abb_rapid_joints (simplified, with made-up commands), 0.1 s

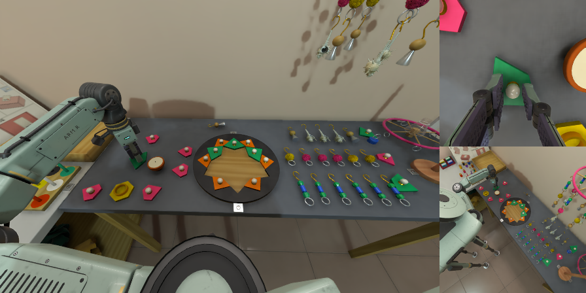R joints -75 100 79 99 -101 -99 34, 684 209 32, 0 0 -100, -86 -50 0, 25. Torso joints 609. Base. Head -13 45. Camera 235 -19 462, 69 -16 -70, -23 -97 0
MoveAbsJ [-75.2,99.9,79.4,99.4,-101.5,-98.6,33.8], v10, fine, tool0;
g_MoveTo 24.8;
Set_torso [608.9];
Set_base [0.0,0.0,0.0];
Set_head [-13.4,44.7];

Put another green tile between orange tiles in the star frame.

MoveAbsJ [-75.2,99.7,79.6,99.6,-101.2,-98.4,33.8], v30, fine, tool0;
Set_base [-0.2,0.0,0.0];
